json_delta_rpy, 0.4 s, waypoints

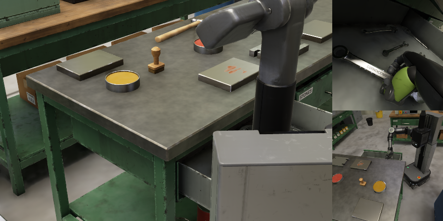R 548 -95 606, 10 24 -97, 93 -38 0, 6, tips 19 34 98, 21 63 97, 7 50 61, -12 48 55, -26 46 51. Camera -653 188 1505, 88 -1 -48, -2 -100 -1

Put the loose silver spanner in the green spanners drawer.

{"arm": {"position": {"x": -0.2, "y": -0.7, "z": -10.7}, "rotation": {"roll": -0.3, "pitch": 0.1, "yaw": -0.9}, "grip": 0.00, "thumb": {"thumb_x": 2.6, "thumb_y": 9.8, "thumb_z": -6.8}, "index": {"index_x": 0.5, "index_y": -4.6, "index_z": -1.8}, "middle": {"middle_x": 0.0, "middle_y": 0.0, "middle_z": -0.1}, "ring": {"ring_x": -0.4, "ring_y": 0.3, "ring_z": 0.5}, "little": {"little_x": 0.2, "little_y": 0.1, "little_z": -0.1}}}
